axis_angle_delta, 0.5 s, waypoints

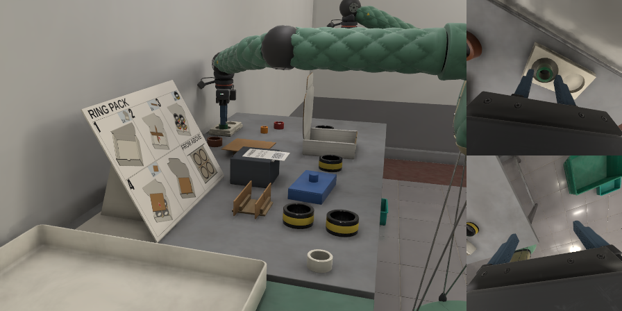R 626 -553 248, 0 0 -100, 0 -100 0, 110. L 960 -33 52, 0 0 -100, 34 -94 0, 42. Base. Camera 200 1559 457, 39 -87 -29, -91 -41 1

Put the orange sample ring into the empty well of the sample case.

right position: 0.0 0.0 0.0
left position: -7.8 -3.6 3.5; rotation: -0.43 0.07 0.90 0.3; gripper: 5.0
base: 0.0 -0.1 0.0
